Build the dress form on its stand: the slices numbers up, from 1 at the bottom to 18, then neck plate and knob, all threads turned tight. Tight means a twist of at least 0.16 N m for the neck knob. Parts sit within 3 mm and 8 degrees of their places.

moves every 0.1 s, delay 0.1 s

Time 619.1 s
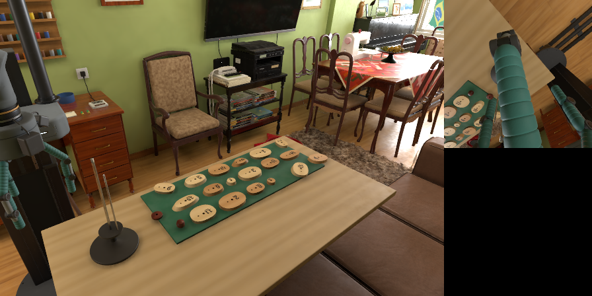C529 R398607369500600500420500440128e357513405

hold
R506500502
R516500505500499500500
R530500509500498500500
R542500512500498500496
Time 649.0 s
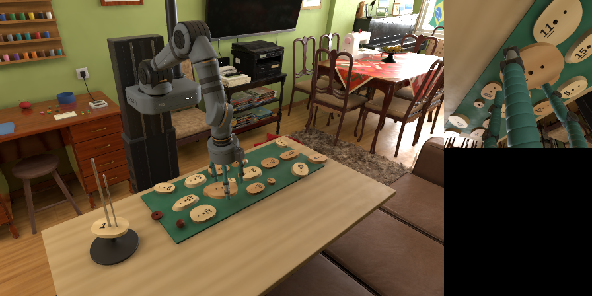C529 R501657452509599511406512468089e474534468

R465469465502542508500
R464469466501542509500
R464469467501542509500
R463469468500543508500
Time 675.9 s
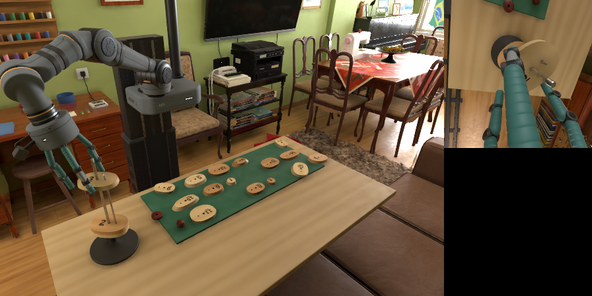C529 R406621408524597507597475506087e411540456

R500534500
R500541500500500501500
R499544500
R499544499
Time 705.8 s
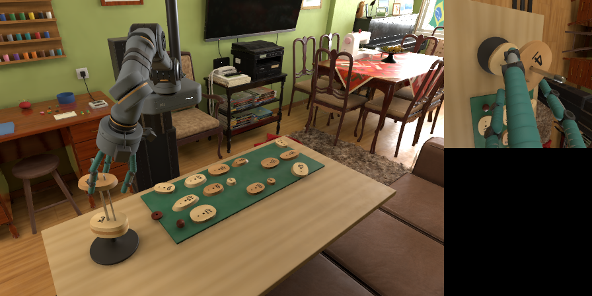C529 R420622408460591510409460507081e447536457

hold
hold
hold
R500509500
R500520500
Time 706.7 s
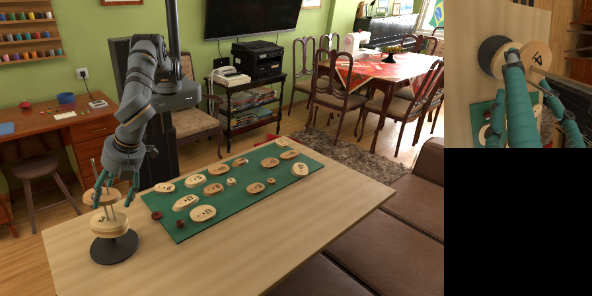C529 R420639408460591511409459507081e448545453

R500538499
R500533499
R500524500
R500514500499500500512
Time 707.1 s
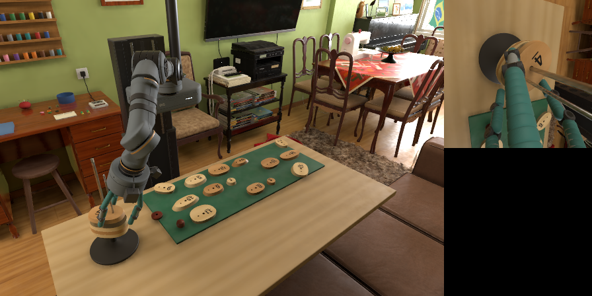C529 R420654408459591511409458506081e449554449

R500507500
R500504499
hold
hold
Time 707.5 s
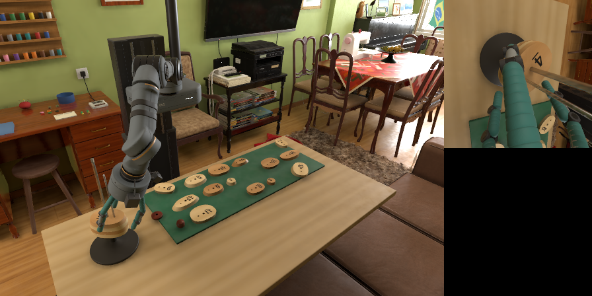C529 R420656407459591510409458506093e449556449

hold
R502491501
R508482500
R525480499501499500500
R541483501502496499500
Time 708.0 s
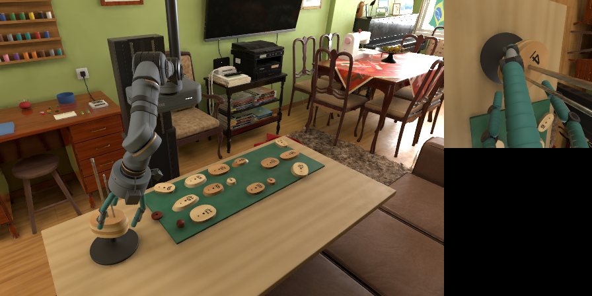C529 R423651408459591510409458506093e452552450

R545489516506484497500
R540494535510473495500
R533497547512466494500
R530499550513464494500
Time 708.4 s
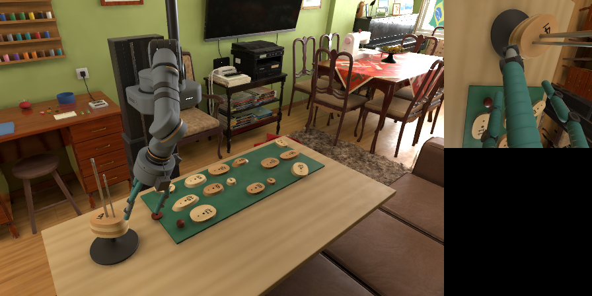C529 R441647418461592508410464475093e463540460

R532503547513463494500e522476528
R535505543513463495497
R539506540513463495500
R542507536513462495500
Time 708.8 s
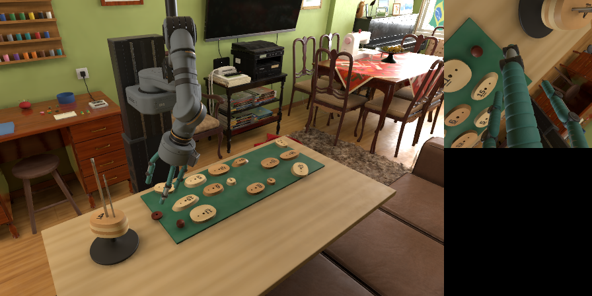C529 R455648439465594503439479424090e473531472

R544509533512462496500
R545510532512462496500
R545509533511462497500
R544509535510462497500
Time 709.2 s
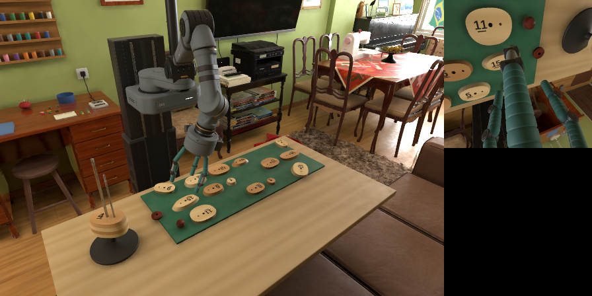C529 R473652454468595500492498400090e486529481

R542509538510462497500
R539509541510462497500
R536509543509462497500
R535509546509461498500
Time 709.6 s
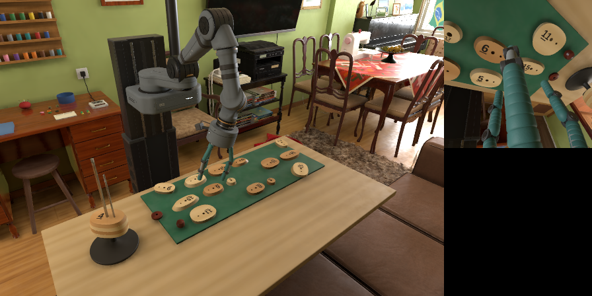C529 R491656472472596496549511414090e499529493

R532509550509461499500
R530510553508461499497
R528509555507462499500
R526509557507462500500
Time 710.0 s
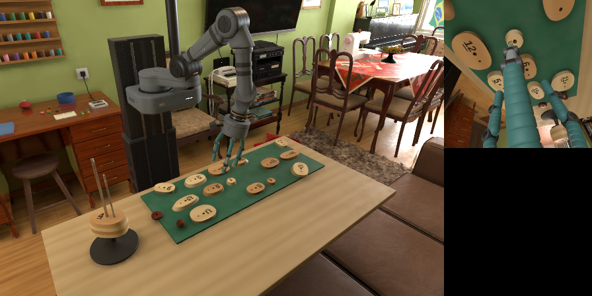C529 R504660495477597492589518459087e512530510

R525509557507462501500
R524509556507462501500
R522509551506466501500
R518510543505471501500
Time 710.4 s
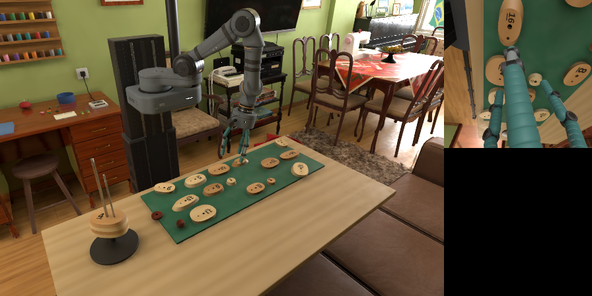C529 R514664521480597489596522517087e523533533

R512512528503482500500
R506514513502492499500
R502509503501497499500
R501503500
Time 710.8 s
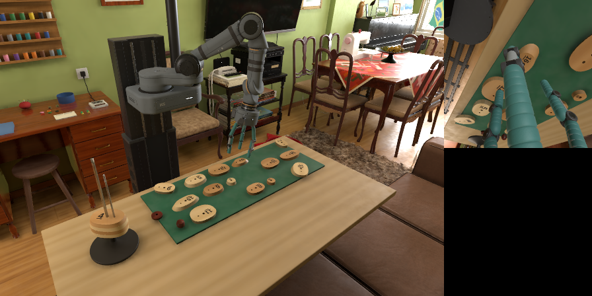C529 R517669531482598488589521540087e527538541

hold
hold
B500497500
B500489500
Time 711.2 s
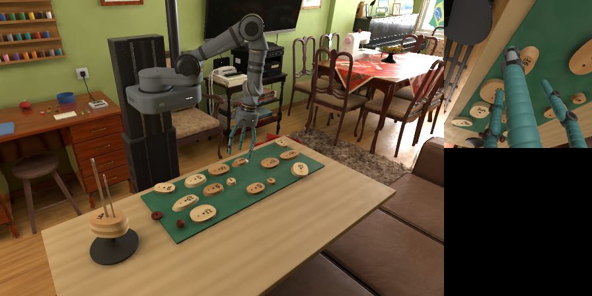C529 R518669531483598488589521541087e526538540

B500477500
B500464500
B500453500
B500446500
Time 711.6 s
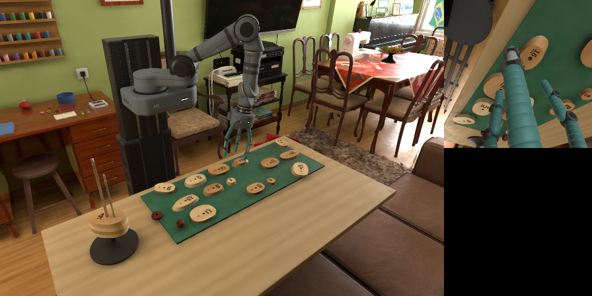C529 R508669524482598488589521540087e515538532

B500441500
B500437500
B500437500
B500439500
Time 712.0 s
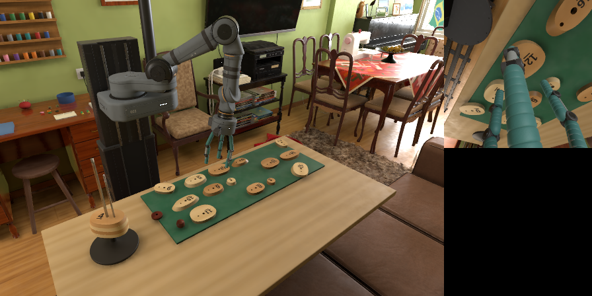C529 R487669508483598488589521540087e493538515

B500443500
B500450500
B500459500
B500470500
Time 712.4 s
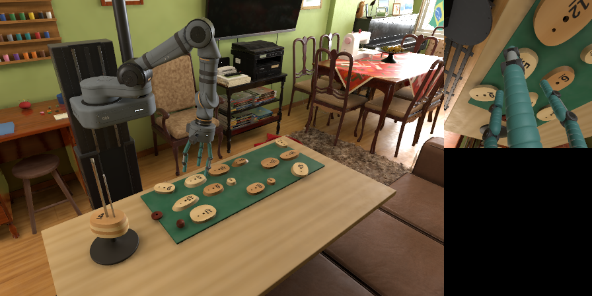C529 R467669494483598488589521540087e475538502

R501500501500500501500 B500481500
hold
hold
R501502501 B500500500
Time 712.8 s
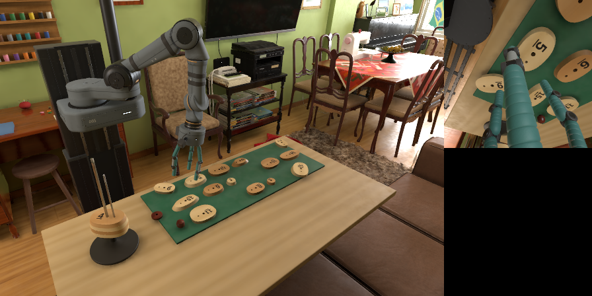C529 R462669489482598488589521541087e471537499

R501507501
R501513501
R502516502
R503516502
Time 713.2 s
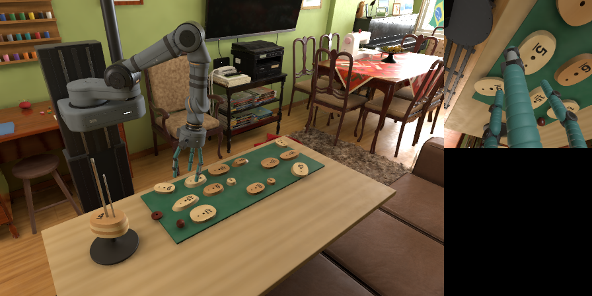C529 R462673490482598488589521540087e474542499

R502514501
R501511500500499499480
R501506500
R501502500
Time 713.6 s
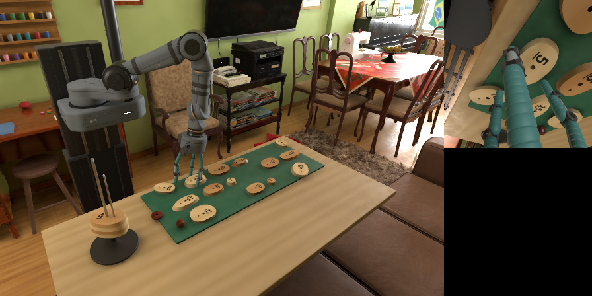C529 R463679490482598488589521541087e475547499

hold
hold
R500501499
hold
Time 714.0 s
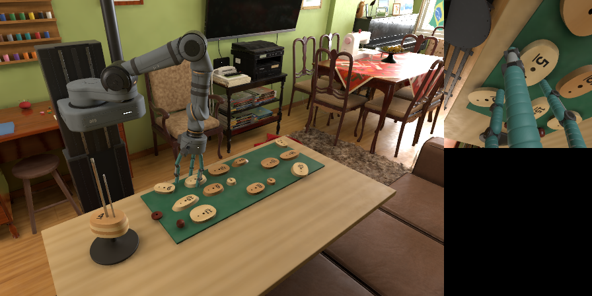C529 R463678491483598489589520542078e475547499

hold
hold
R500500499
R500497499
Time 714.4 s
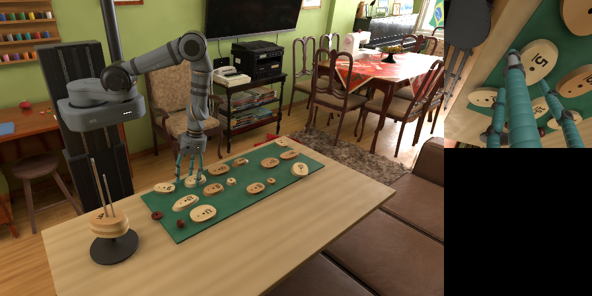C529 R463678491483598489589520541076e475547499

R500489499
R499480500
R499476500
R499479501500500501500
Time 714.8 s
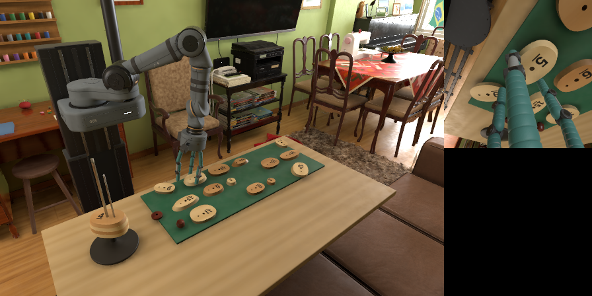C529 R463672490483598488589521541073e472539499

R499488500500500501504
hold
hold
hold
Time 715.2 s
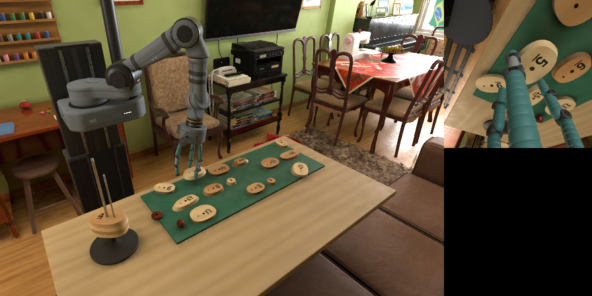C529 R463668490482598488589521541073e471537500

hold
hold
hold
hold
hold
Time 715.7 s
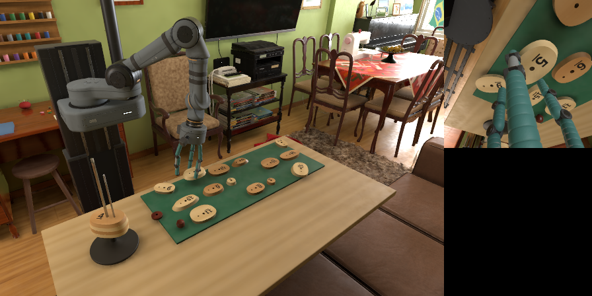C529 R463668490482598488589521541073e471537500

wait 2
R500495493499507499500
R499488485498515497500
R497481475497524495500
R498476466496531493500
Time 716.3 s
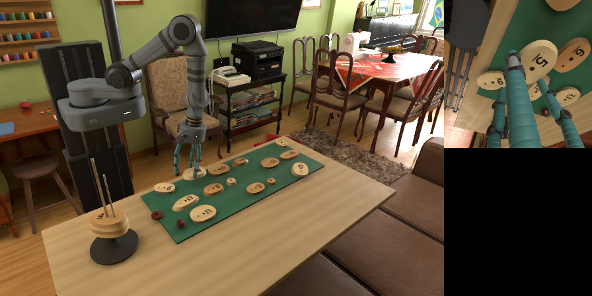C529 R463663484484598489596518521073e466531494

R497472461496537492500
R498469458497540492500
R498468458497540493500
R497468458498541493500
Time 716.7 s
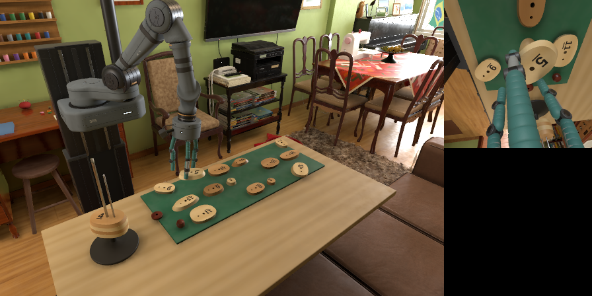C529 R463649466490599491593506463073e452520481

R496469459498541493500
R494469461499541493500
R491468463499541493500
R488468466500541493500
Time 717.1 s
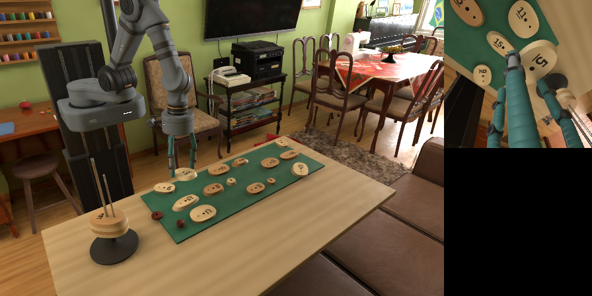C529 R461635449497600494552496415073e436512473

R485468469501542494500
R482468471501542494500
R479469474502541494500
R475468476503541494500e473492504
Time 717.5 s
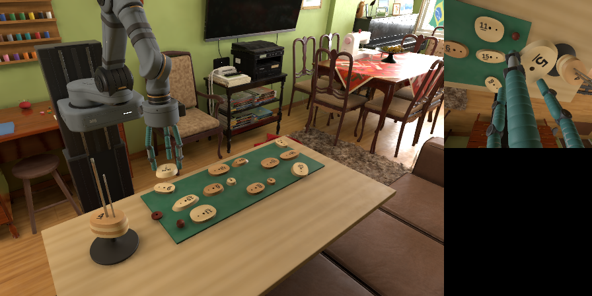C529 R454621436504600496490497401073e422507471

R472468479504541495500
R470468481504541496500
R469469482505541496500
R468469483506541496500
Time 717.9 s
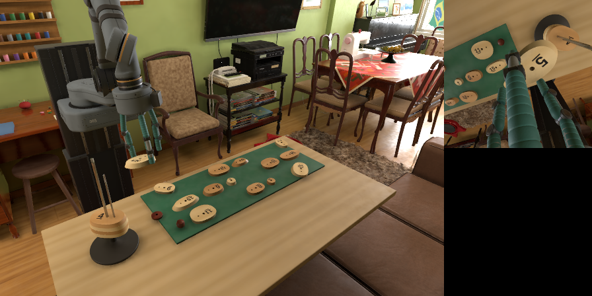C529 R441607426511599499433506426073e411504474

R468469483507541496500
R468470482508541496500
R470476478508540496500
R472483474508539497500
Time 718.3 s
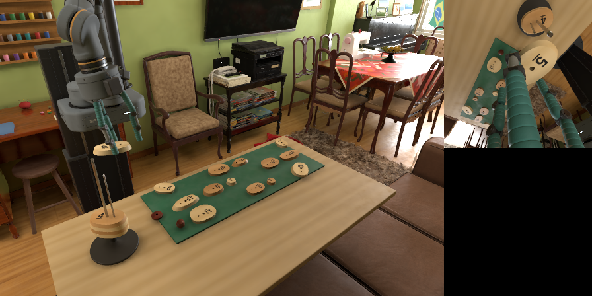C529 R428594417517598501404517480073e403503472

R477493473508534498500
R484501475506526498500
R491508483503516499500
R496511492501508499500
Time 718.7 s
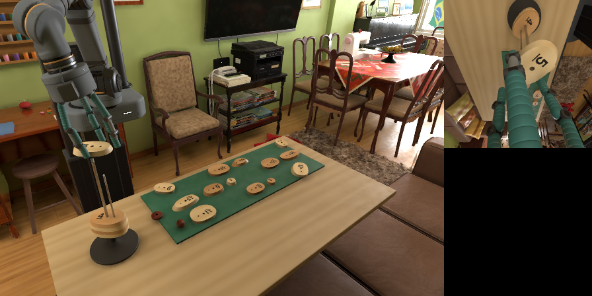C529 R421593407521598504404520522073e400505461

R499508498500503500500
hold
hold
hold
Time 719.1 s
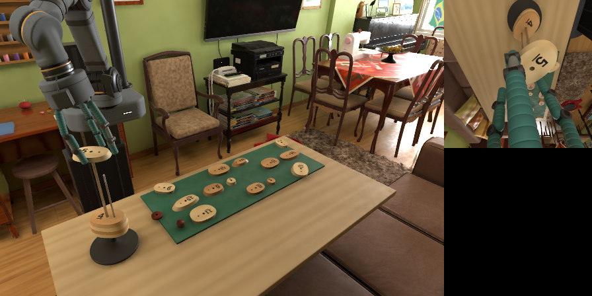C529 R421595406521598503405520524073e400506461

hold
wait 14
R498503499
R497506499
R498507500
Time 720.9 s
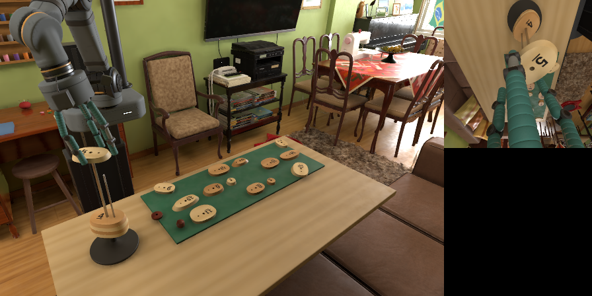C529 R420597406521598503405520524073e400506460

R499507500
hold
hold
hold
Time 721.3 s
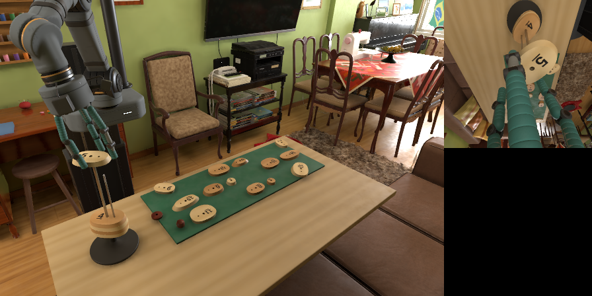C529 R420598406521598503405520524073e400506459

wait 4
R500507500
R500514500
R500520500
R500523500
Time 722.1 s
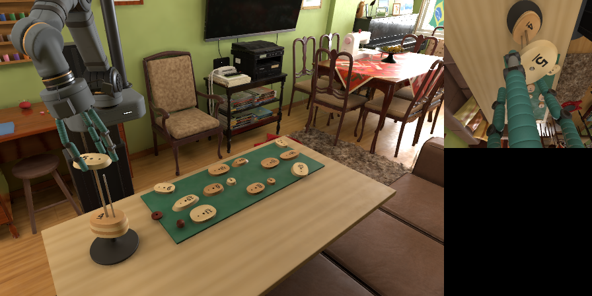C529 R420603406521598503405520524073e401507457

R500525500500500500500
R500524500
R500520500
R500515500500500501500
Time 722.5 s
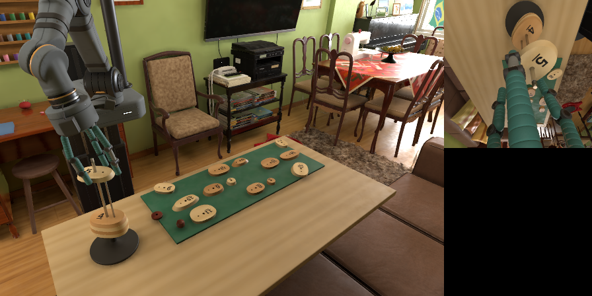C529 R420613406521598504405520524073e401509453

R501509500502499507500
R501506500504499513500
R502505500504499517500
R502505500504498517500
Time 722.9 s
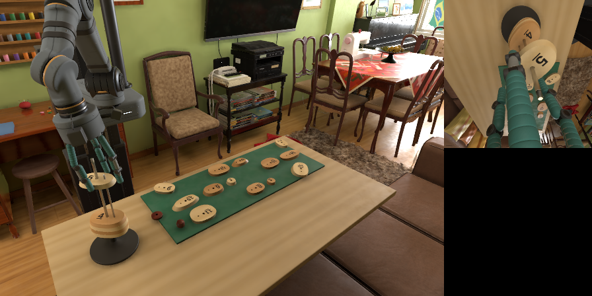C529 R420617406508599508403506524072e408512449

R501504500504498517500
R500505500505499517500
R500505500505499516500
R500505500505498516500
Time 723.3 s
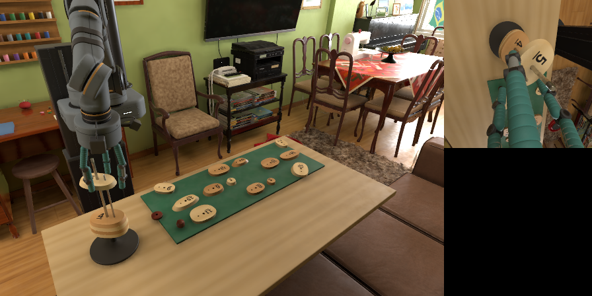C529 R421619406481597513405479521067e418519444

R501506502504499516500
R501505502503499515500
R501503502502499510500
R500501502501500502500
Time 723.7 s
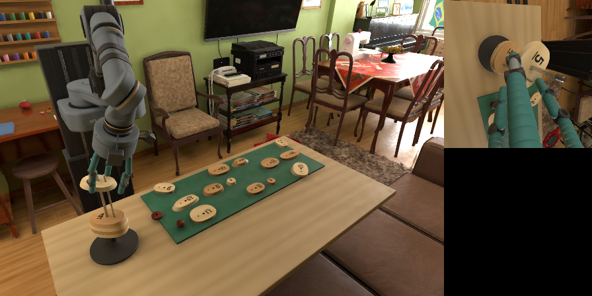C529 R421621406459590517412456517067e427527439

R500499502499501494500
R499498501498501490500
R500498501498501492500
hold
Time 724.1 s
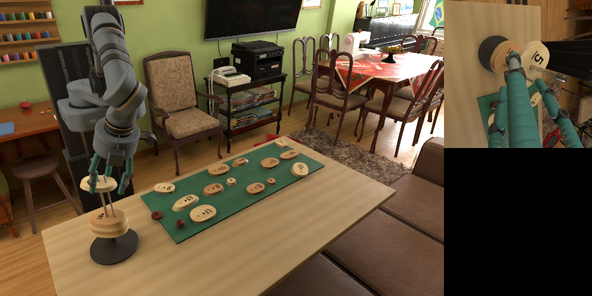C529 R421621406466593515409464519067e423523441

R501500501
hold
hold
R500503501
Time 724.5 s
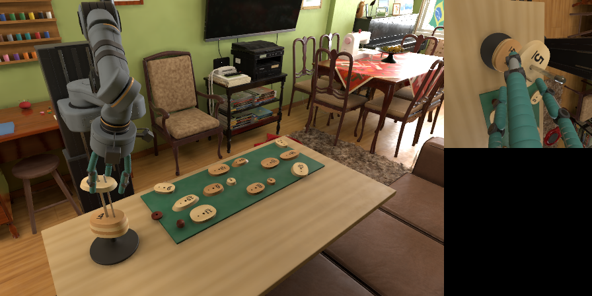C529 R421621406467593515408465519067e423523441

R500506501501500500500
R500507501
R500507501
hold
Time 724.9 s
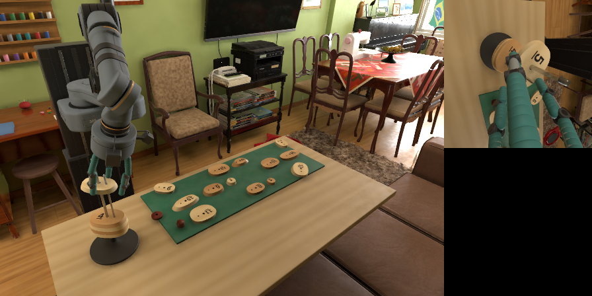C529 R421623406467593516408465519067e424524440

hold
hold
R500510501
R500521501
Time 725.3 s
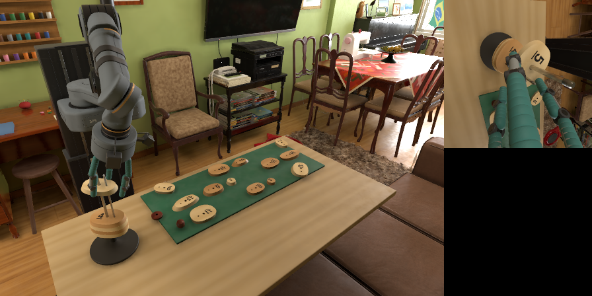C529 R421624406468593516408465519067e424525440

R500527501
R500529500
R500530501
R500530501
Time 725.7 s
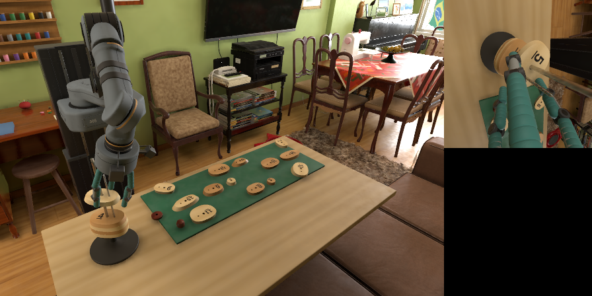C529 R421636406467593516408464519067e426531435

R500526501
R500522500
R500517500
R500512501499500499520
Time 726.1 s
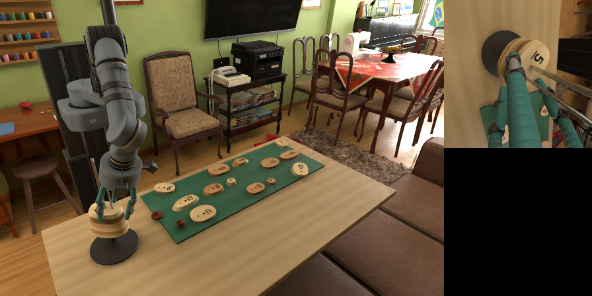C529 R421647406467593516408464519067e428537432

R500507501
R500502500500500500500
hold
hold
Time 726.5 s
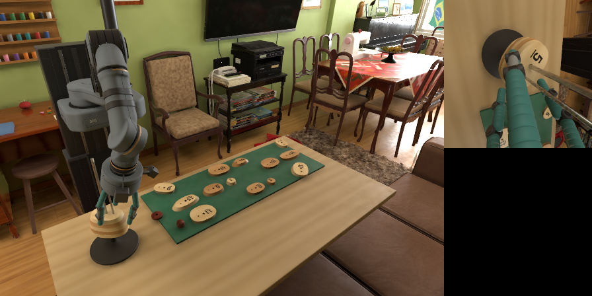C529 R421650406468593516408465519084e428538432

hold
hold
hold
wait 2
R502491500
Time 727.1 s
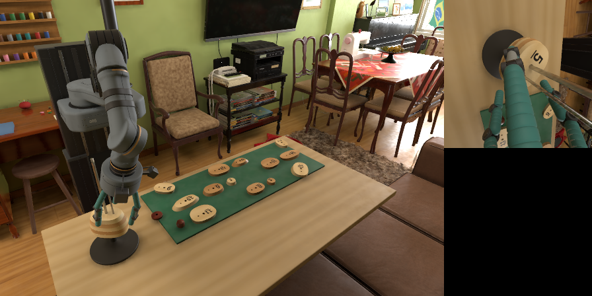C529 R421650406468593516408465519087e428538431

R508482498
R524480495500499500500
R540484493501496499500
R546490499505483497500
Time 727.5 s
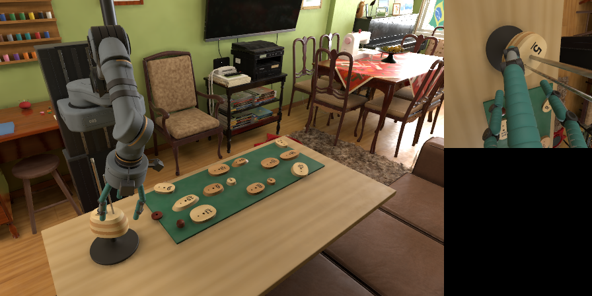C529 R431642405468593515407466516087e432536434

R542494508508470494500
R536497515509464493500
R530499518509462493497
R528502520509461493500
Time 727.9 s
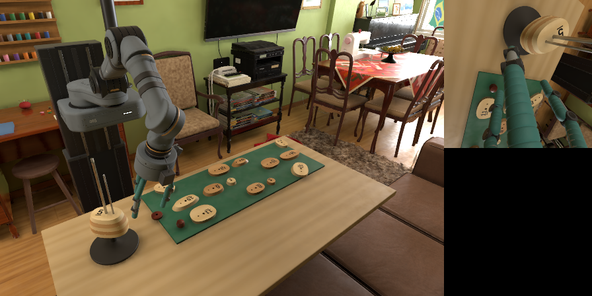C529 R447640411469594511410475464087e440536440

R526503520510461494500
R524504521510461495500
R522506522509462495500
R520508525509462495500
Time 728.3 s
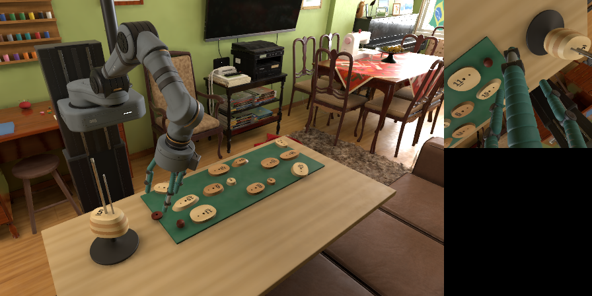C529 R457642421471595507446489416084e446534447

R518509526509461495500
R516511527508461496500
R515511527508461497497
R515512528508461497497
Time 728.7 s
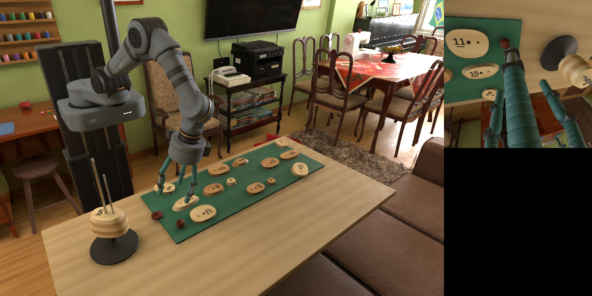C529 R464647433473596502503503400083e451532455

R515512527508461498500
R515512527508461498500
R515512528508461499500
R515511528507461499500
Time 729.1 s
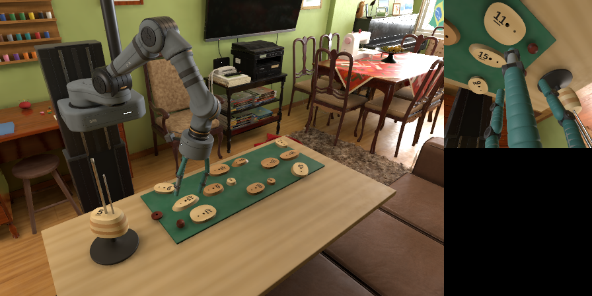C529 R470652445475597498560514421081e457533463

R515511527507461499500
R515512527507460500500
R515512528507460501500
R515512528506461501500
